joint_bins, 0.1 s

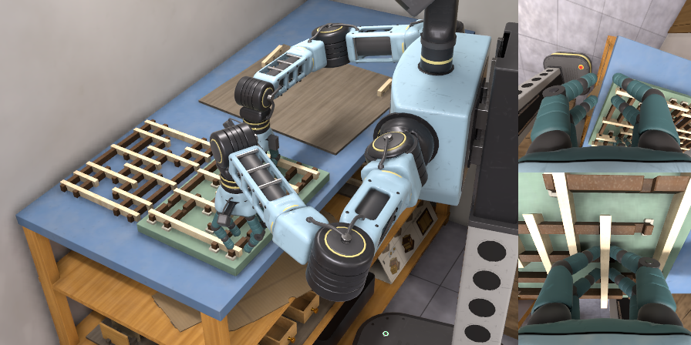R joints 78 13 -83 92 -102 95 1, 427 24 855, 0 0 -100, -22 -98 0, 5, tips 18 -10 130, 19 11 131, -19 10 130, -19 -11 130. L joints 72 91 -61 132 -82 97 45, 342 332 944, 1 -1 -100, 100 6 1, 20, tips 19 18 131, 19 -18 131, -19 -18 131, -19 18 131. Torso joints 624. Base. Camera -127 1309 1911, 32 -73 -60, -93 -36 -6

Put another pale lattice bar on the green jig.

127 128 127 127 127 127 128 0 128 128 128 128 128 128 128 128 128 128 128 128 128 128 128 128 128 128 128 45 128 128 128 128 128 128 128 128 128 128 128 128 128 128 128 128
